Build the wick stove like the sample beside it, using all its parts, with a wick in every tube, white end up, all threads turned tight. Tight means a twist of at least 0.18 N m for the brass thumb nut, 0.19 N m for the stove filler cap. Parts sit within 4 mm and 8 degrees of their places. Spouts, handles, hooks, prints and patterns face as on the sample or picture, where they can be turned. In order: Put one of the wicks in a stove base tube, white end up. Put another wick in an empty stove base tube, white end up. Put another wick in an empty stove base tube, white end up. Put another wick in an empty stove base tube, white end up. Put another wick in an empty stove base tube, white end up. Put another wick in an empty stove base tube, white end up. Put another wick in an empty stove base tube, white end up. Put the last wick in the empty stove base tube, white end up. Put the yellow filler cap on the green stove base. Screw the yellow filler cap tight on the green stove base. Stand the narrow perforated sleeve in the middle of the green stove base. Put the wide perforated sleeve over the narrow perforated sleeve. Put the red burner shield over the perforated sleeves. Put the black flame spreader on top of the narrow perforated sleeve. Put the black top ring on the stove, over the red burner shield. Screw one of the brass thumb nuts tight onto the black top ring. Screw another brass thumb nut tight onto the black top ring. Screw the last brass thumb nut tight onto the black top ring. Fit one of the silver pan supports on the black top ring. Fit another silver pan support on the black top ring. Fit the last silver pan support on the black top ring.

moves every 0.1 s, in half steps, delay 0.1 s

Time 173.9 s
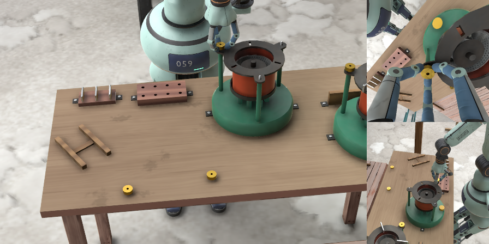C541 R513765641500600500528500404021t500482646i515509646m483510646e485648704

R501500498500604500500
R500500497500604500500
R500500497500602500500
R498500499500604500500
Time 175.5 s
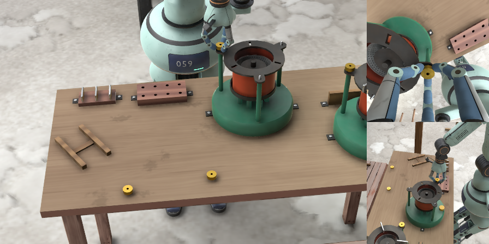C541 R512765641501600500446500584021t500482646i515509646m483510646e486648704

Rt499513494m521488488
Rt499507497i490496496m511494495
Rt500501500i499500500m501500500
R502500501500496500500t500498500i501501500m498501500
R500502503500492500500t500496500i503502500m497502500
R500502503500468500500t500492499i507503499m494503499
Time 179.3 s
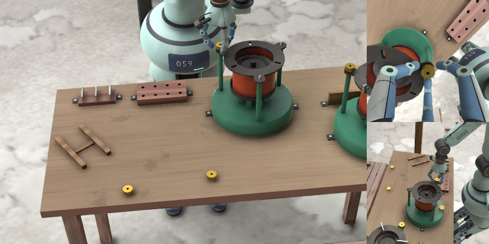C541 R513765641500600500476500597040t500472646i524514646m476514647e486648704

hold
Rt500504500i496498500m504497500
R500500500500502500500
R500500500500504500500t500504500i496498500m505497500
Rt500504500i496498500m505498500
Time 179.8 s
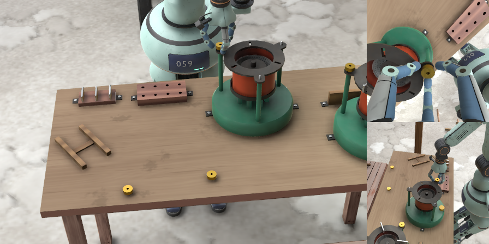C541 R513766641500600500476500597034t500475646i522513646m478512647e486648704

R500500500500504500500t500504500i496498500m505498500
R500500500500512500500t500504500i496498500m505497499
R500500500500546500500t500504500i496497500m500500499
R500500500500584500500t500503499i496497498m506496497
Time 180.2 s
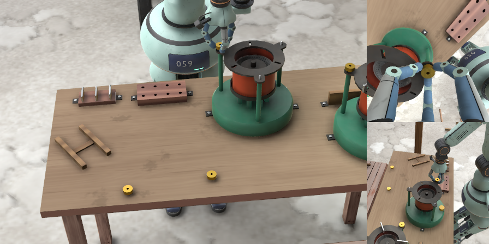C541 R513765641500600500481500598025t500479646i518511647m482510647e486648704

R500500500500600500500t500511495i486492492m516490492
R500500500499604502500t500518490i477487485m525485485
R500500500499604502500t500520489i474486483m526485483
R499500502500604500500
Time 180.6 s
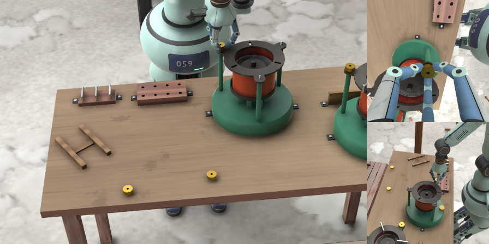C541 R513766641500600500549500587022t500481646i517509646m484509646e486648704

R499498502500602500500
R499498502500604500500
R499498502500604500500
R499498502500604500500
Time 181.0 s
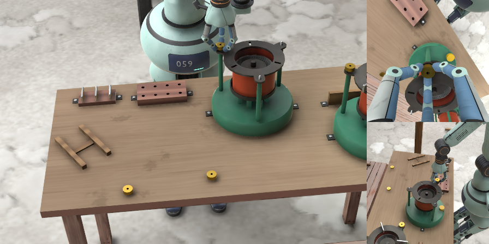C541 R513766641500600500596500527021t500481646i517509646m484509646e486648704

R500498503500602500500
R500498503500602500500
R500498503500606500500
R502498501500606500500
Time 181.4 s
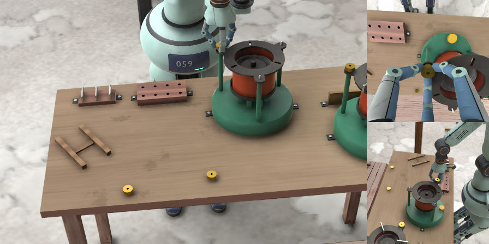C541 R513766641500600500587500451021t500481646i517509646m484509646e486648704

R502498501500602500500
R502498501500604500500
R502498501500602500500
R502498501500604500500
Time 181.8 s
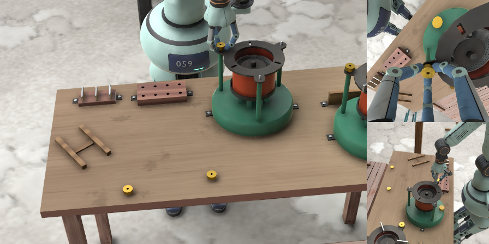C541 R512766641500600500527500404021t500481646i517509646m484509646e486648704

R503498500500604500500
R503498500500604500500
R503498500500604500500
R503498500500604500500
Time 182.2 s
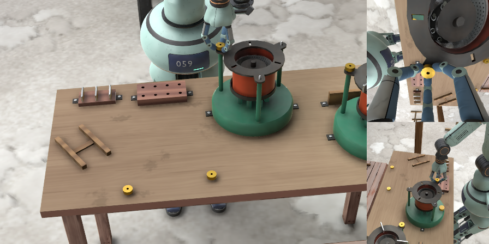C541 R512766641500600500450500413021t500481646i517509646m484509646e486648704

R503498500499604502500
R501498498499604502500m525487484
R501498498498604499500
R501498498498602499500
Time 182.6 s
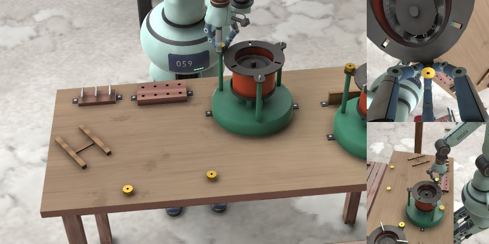C541 R513766641500600500403500475021t500481645i517509646m484509646e486648703

R501498498500602500500
R501498498500604500500
R500498497500604500500
R500498497499596502500
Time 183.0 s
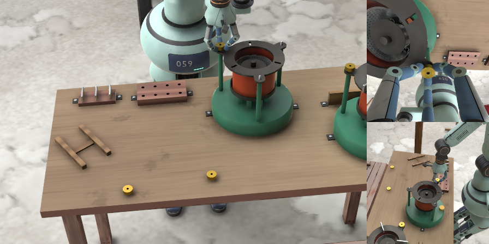C541 R513766641500600500414500550021t500481645i517509646m484509646e486648703

R498498499499558502500
R498496499500522500500
hold
hold
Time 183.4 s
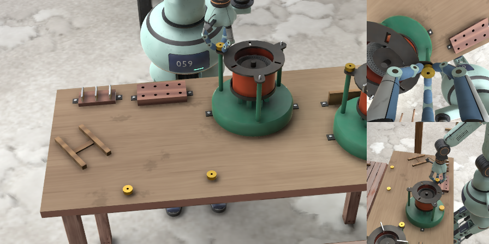C541 R513766641500600500446500584021t500481645i517509646m484509646e486648703

Rt500510496i486493493m513493494
R498498499498496499500t500499500i499500500m501500500
R498498499498492499500t500498500i502501500m498501500
R500498500500482500500t500496500i503502500m497502500
R500498500502448501500t500494500i506503500m494504499
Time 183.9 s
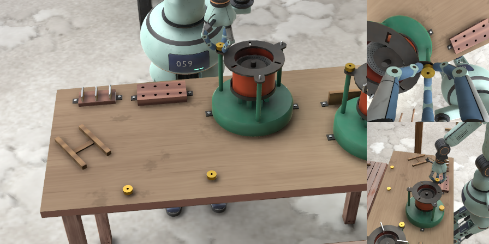C541 R513766641501600500444500583025t500479646i518511647m482510647e486648704

R500500500500414500500t500494500m494504499
R500500500500400500500m496503500
R500500500500396500500m498501500
R500500500500398500500t500499501
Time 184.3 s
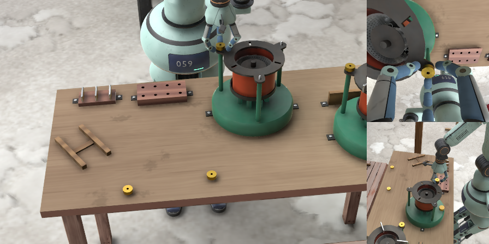C541 R513765641500600500409500541038t500473646i523513647m476514646e486648704

R500500500500396500500
R500500500500396500500
R500500500501396498500
R500500500501396498500
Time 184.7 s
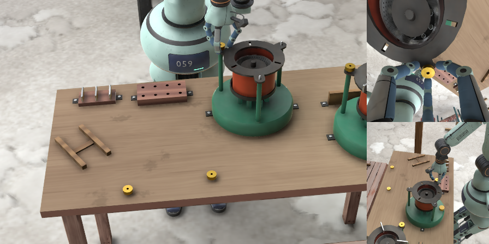C541 R513765641500600500407500464039t500472647i524514647m476514646e486648704

R500500500500398500500
R500500500500398500500
R500500500502396501500
R500500500502394501500
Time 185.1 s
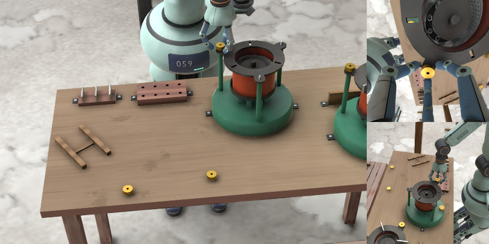C541 R513765641500600500459500409039t500472647i524514647m476514646e485648704

R500500500500398500500
R500500500500396500500
R500500500500398500500
R500500500501398498500
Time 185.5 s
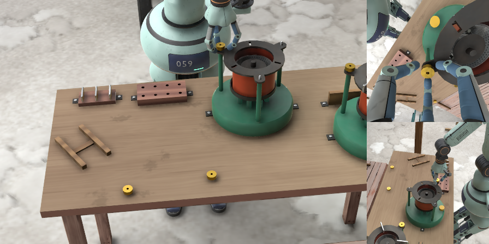C541 R513765641500600500537500407039t500472647i524514647m476514646e486648704

R500500500501396498500
R500500500500396500500
R500500500500396500500
R500500500500394500500
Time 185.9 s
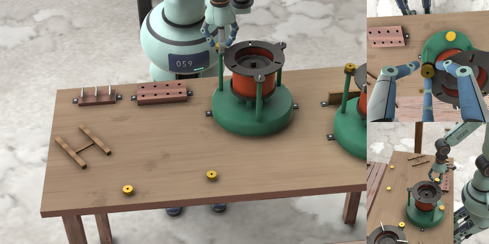C541 R513765641500600500592500460039t500472647i524514647m476514646e486648704

R500500500500396500500
R500500500500396500500
R500500500500398500500
R500500500500398500500
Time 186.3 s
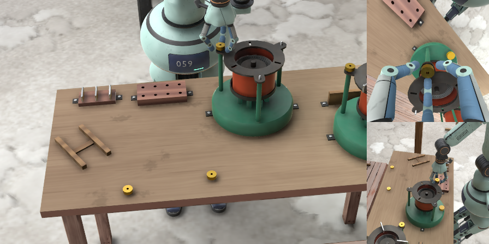C541 R513765641501600500593499538039t500472647i524514647m476514646e486648704

R500500500500396500500
R500500500500396500500
R500500500500398500500
R500500500500396500500
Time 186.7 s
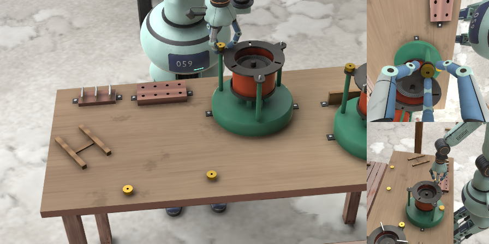C541 R513765641500600500539500592039t500472647i524514647m476514646e486648704

R500500500500404500500
R500500500500440500500
R500500500500480500500
hold
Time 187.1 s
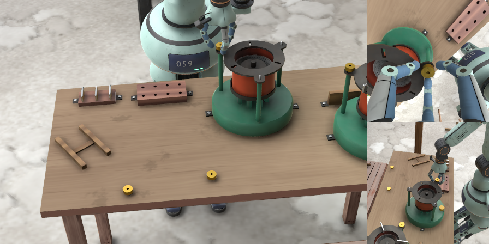C541 R513765641500600500475500597039t500472647i524514647m476514646e486648704

hold
R500500500500502500500t500506500i495498500m504498501
R500500500500504500500
Rt500506500i495497500m504498500
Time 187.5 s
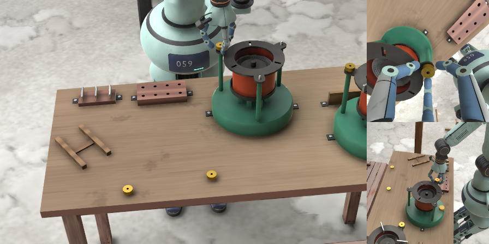C541 R513765641500600500474500597037t500473647i523513647m476514646e486648704

R500500500500502500500t500506500i495497500m505497500
R500500500500504500500t500506500i496497500m505497500
R500500500500512500500t500501500i500499500m505497500
R500500500500548500500t500500499i500500499m505497499
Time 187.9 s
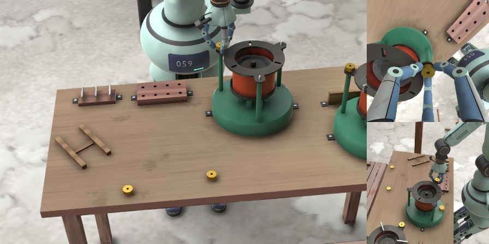C541 R513765641500600500477500597025t500480648i518511647m482511647e486648704

R500500500500584500500t500510496i488493495m510494495
R500500500500600500500t500518492i479489489m517489489
R500500500500604500500t500524488i471485482m525484482
R500500500499606502500
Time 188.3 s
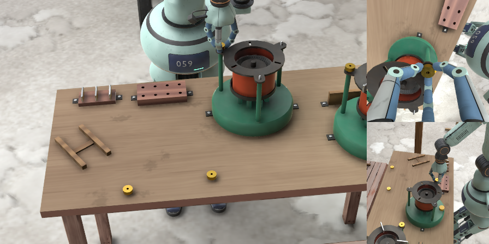C541 R513765641500600500529500596022t500481647i518510647m485510647e486648704

R500500500499604502500t500523488m524483483
R500500500500602500500i473484482
R500498500500604500500
R500498500500606500500
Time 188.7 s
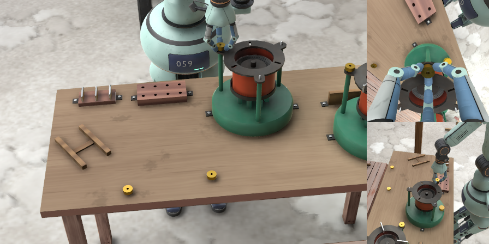C541 R513766641500600500588500547021t500482647i517510647m485510646e486648704

R500500500500606500500
R500498500500604500500
R500498500500602500500
R500500500497602500500
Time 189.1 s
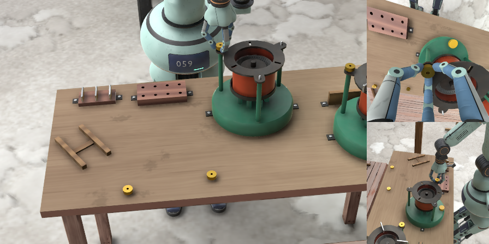C541 R513766641500600500595500469021t500482647i517510647m485510646e486648703

R500498500499606502500
R500498500500604500500
R500498500500604500500
R500498500498604499500m523482483
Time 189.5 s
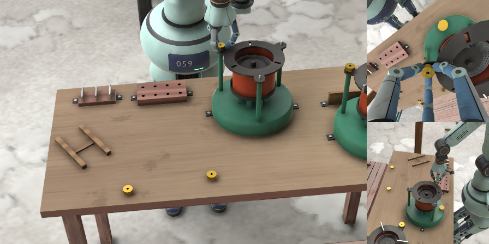C541 R513766641500600500545500411021t500482647i517510647m485510646e486648704

R500498500498604499500
R500498500500606500500
R500498500500606500500
R500498500499604502500
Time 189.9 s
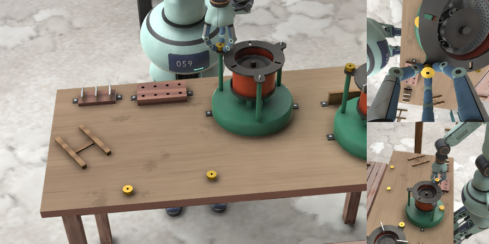C541 R513766641500600500468500405021t500482647i516510647m485510646e486648704

R500498500499604502500
R500498500500604500500
R500498500500604500500
R500498500500606500500
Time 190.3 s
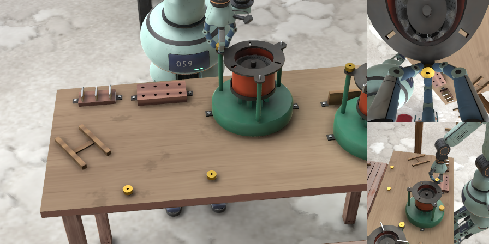C541 R513766641500600500411500455021t500482647i516510647m484510646e486648704

R500498500500604500500
R500498500499602502500
R500498500499604502500
R500498500500606500500
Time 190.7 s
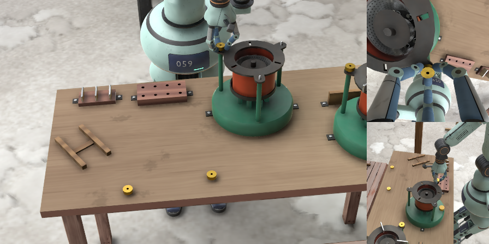C541 R513766641500600500405500532021t500482647i516510647m484510646e486648704

R500498500500598500500
R500498500500560500500i474484483m524481482
hold
Rt500520490i477486486m521483485
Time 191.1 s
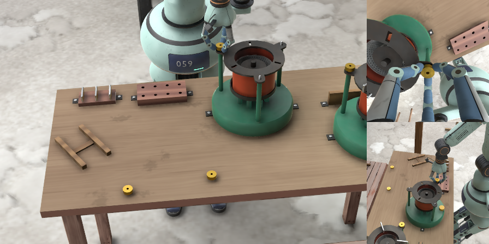C541 R513766641500600500444500583021t500482647i516510647m484510646e486648704

Rt500517492i482488489m516486489
hold
hold
R502496501m517485488
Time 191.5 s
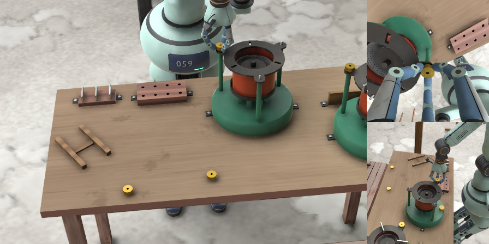C541 R513766641500600500445500584022t500481647i517510647m484509647e486648704

hold
Rt500518491i480487488m518485487
Rt500520489i478486486m521484485
Rt500522488i475485484m523483483
Rt500523488i474484483m524482482
Rt500512495i486491493m513490493
Rt500499500i500499500m500500501
R500496500500496500500t500498500i502501500m498501500
R500496500500492500500t500496499i503502499m497502499
R500498500500468500500t500492499i507504499m493504499
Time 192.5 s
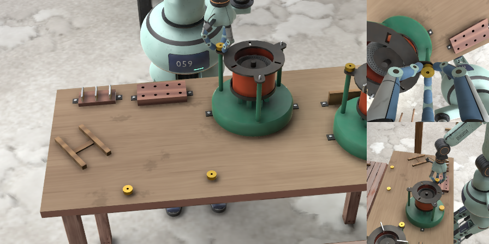C541 R513765641500600500444500583026t500479647i518511647m482510648e486648704

R500500500500428500500
R500502500500402500500t500496500i504502500m496502500
R500500500500396500500
R500500500500392500500
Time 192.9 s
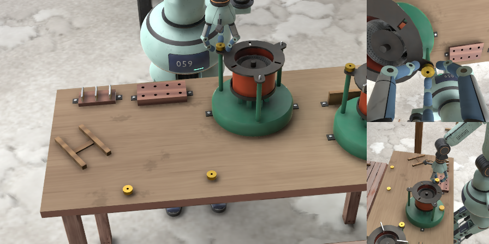C541 R513765641500600500413500549040t500472647i524514646m476514647e485648704

R500500500500392500500
R500500500500396500500i499500500
R500500500500394500500
R500500500502394501500
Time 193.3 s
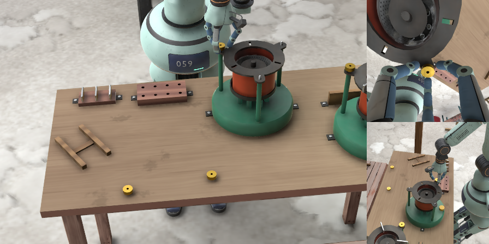C541 R513765641500600499405500470040t500472647i524514646m476514646e485648704

R500500500502394501500
R500500500501394498500
R500500500501394498500
R500500500500394500500
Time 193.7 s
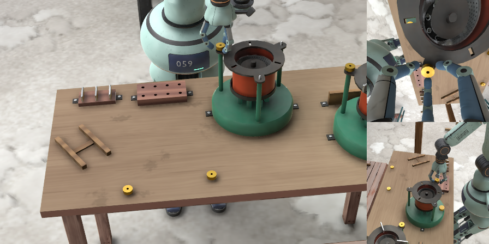C541 R513765641500600500456500410039t500472647i524514646m476514646e485648704

R500500500500392500500
R500500500500392500500
R500500500500394500500
R500500500502394501500
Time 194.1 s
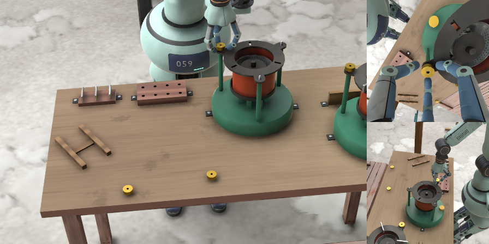C541 R513765641500600500534500406039t500472647i524514646m476514646e485648704

R500500500502394501500
R500500500500394500500
R500500500500394500500
R500500500500392500500
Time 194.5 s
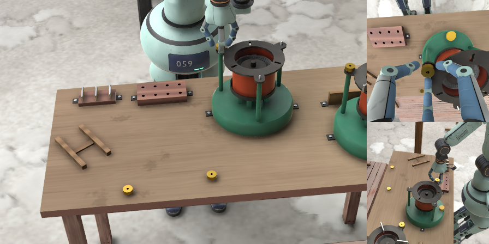C541 R513765641500600500591500459039t500472647i524514646m476514646e485648704

R500500500500394500500
R500500500500396500500
R500500500502394501500
R500500500502392501500
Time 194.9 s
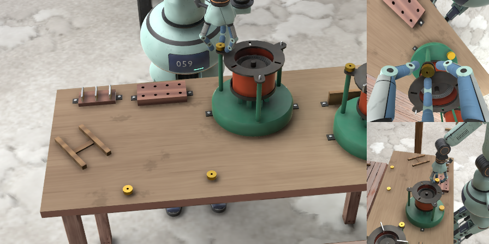C541 R513765641500600500593500538039t500472647i524514646m476514646e485648704

R500500500500394500500
R500500500500416500500
R500500500500462500500
R500500500500490500500
